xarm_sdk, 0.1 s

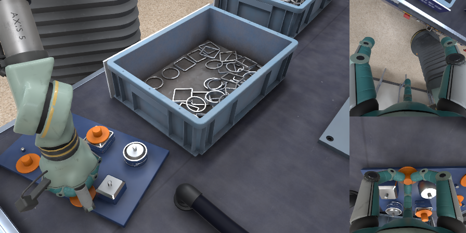R 2 -777 22, 0 0 -100, -36 93 0, 14, tips 0 -15 132, 13 8 132, -13 8 132. L 481 108 377, 0 0 -100, 0 -100 0, 142, tips 0 82 147, 71 -41 147, -71 -41 147. Base. Camera 117 -1097 546, 15 67 -73, 98 -21 0
right.set_servo_cartesian([2.4, -776.5, 21.7, -179.9, -0.2, -159.1])
right.set_gripper_position(86)
right.move_thumb(0.0, -15.1, 131.8)
right.move_index(13.1, 7.8, 131.7)
right.move_middle(-13.2, 7.8, 131.9)
left.set_servo_cartesian([481.0, 107.7, 377.5, -179.9, 0.1, 0.1])
left.set_gripper_position(850)
left.move_thumb(0.0, 82.0, 146.6)
left.move_index(71.1, -41.1, 146.5)
left.move_middle(-71.1, -41.1, 146.5)
base.move(0.0, 0.0, 0.0)

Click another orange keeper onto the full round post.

right.set_servo_cartesian([2.5, -777.1, 25.1, -179.9, -0.2, -159.1])
right.set_gripper_position(2)
right.move_thumb(0.0, -3.7, 123.6)
right.move_index(-2.7, -2.1, 118.5)
right.move_middle(3.4, -2.2, 118.7)
left.set_servo_cartesian([481.1, 107.6, 377.5, -179.9, 0.1, 0.1])
